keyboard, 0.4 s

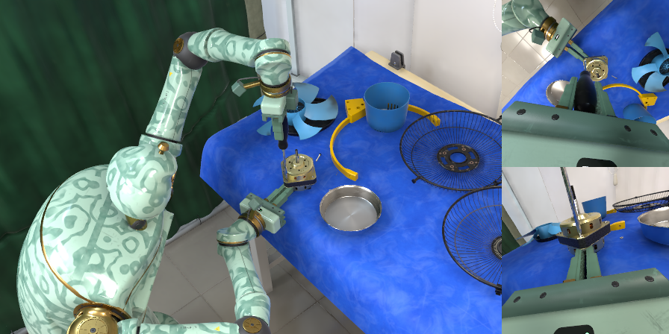R -53 1231 1158, 65 0 76, 76 1 -65, 6. L -50 1025 1160, 0 100 1, 25 -1 97, 29. Camera 1253, -8 70 71, 99 12 0

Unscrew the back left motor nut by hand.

R> z15 L> a1 r1 w2 e34 x29
